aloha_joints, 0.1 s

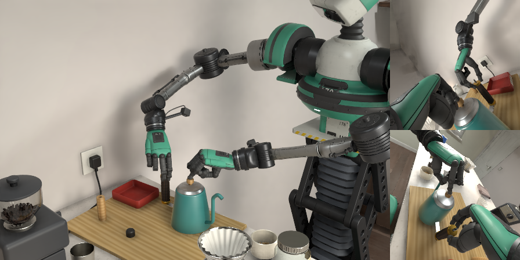R joints 44 73 -57 93 107 -53 -53, 454 -330 146, 0 0 -100, 53 85 0, 21, tips 15 28 124, 24 64 126, 7 64 125, -9 40 61, -21 40 55. L joints 75 9 -112 94 -24 -42 110, 440 -219 172, 44 -48 -76, -51 56 -65, 0, tips 21 -44 80, 17 -51 125, 6 -44 75, -10 -40 66, -22 -39 60. Torso joints 459. Base. Camera 1292 697 811, -64 -68 -37, -72 69 -1
[1.304, 0.166, -1.954, 1.637, -0.420, -0.739, 1.913, 0.00, 0.021, -0.044, 0.080, 0.017, -0.051, 0.125, 0.006, -0.044, 0.075, -0.010, -0.040, 0.066, -0.022, -0.039, 0.060, 0.765, 1.278, -0.986, 1.620, 1.860, -0.932, -0.926, 0.22, 0.015, 0.028, 0.124, 0.024, 0.064, 0.126, 0.007, 0.064, 0.125, -0.009, 0.040, 0.061, -0.021, 0.040, 0.055, 0.459, 0.000, 0.000, 0.000]

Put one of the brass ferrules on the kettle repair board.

[1.297, 0.160, -1.960, 1.620, -0.420, -0.731, 1.915, 0.00, 0.021, -0.045, 0.080, 0.017, -0.049, 0.124, 0.006, -0.043, 0.075, -0.010, -0.040, 0.067, -0.022, -0.039, 0.059, 0.771, 1.280, -0.982, 1.620, 1.861, -0.943, -0.922, 0.06, 0.016, 0.037, 0.123, 0.023, 0.060, 0.124, 0.006, 0.060, 0.124, -0.010, 0.040, 0.058, -0.020, 0.040, 0.054, 0.459, 0.000, 0.000, 0.000]
